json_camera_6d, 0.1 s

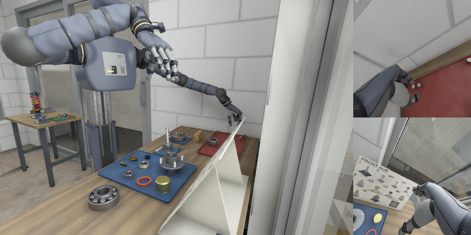R -49 -125 527, -2 97 24, 74 17 -65, 96, tips 15 -12 123, 21 106 124, 4 106 125, -13 107 122, -28 104 102. L 376 46 1112, -2 97 23, -95 -9 29, 14, tips 14 -26 125, 15 -67 126, 7 -44 74, -10 -40 66, -21 -39 60. Base. Camera 426, 2 -97 -24
{"right": {"position": [-0.049, -0.125, 0.527], "rotation": [0.668, -0.170, 0.725, 0.744, 0.172, -0.645], "gripper": 0.096, "thumb": [0.015, -0.012, 0.123], "index": [0.021, 0.106, 0.124], "middle": [0.004, 0.106, 0.125], "ring": [-0.013, 0.107, 0.122], "little": [-0.028, 0.104, 0.102]}, "left": {"position": [0.376, 0.046, 1.112], "rotation": [-0.308, 0.215, -0.927, -0.951, -0.093, 0.294], "gripper": 0.014, "thumb": [0.014, -0.026, 0.125], "index": [0.015, -0.067, 0.126], "middle": [0.007, -0.044, 0.074], "ring": [-0.010, -0.040, 0.066], "little": [-0.021, -0.039, 0.060]}, "base": [0.000, 0.000, 0.000]}

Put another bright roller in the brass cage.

{"right": {"position": [-0.049, -0.124, 0.527], "rotation": [0.667, -0.170, 0.725, 0.744, 0.173, -0.645], "gripper": 0.096, "thumb": [0.015, -0.012, 0.123], "index": [0.021, 0.106, 0.124], "middle": [0.004, 0.106, 0.125], "ring": [-0.013, 0.107, 0.122], "little": [-0.028, 0.104, 0.102]}, "left": {"position": [0.410, 0.081, 1.120], "rotation": [-0.327, 0.224, -0.918, -0.945, -0.094, 0.314], "gripper": 0.014, "thumb": [0.015, -0.026, 0.125], "index": [0.014, -0.067, 0.126], "middle": [0.006, -0.044, 0.074], "ring": [-0.010, -0.040, 0.066], "little": [-0.021, -0.039, 0.059]}, "base": [0.000, 0.000, 0.000]}
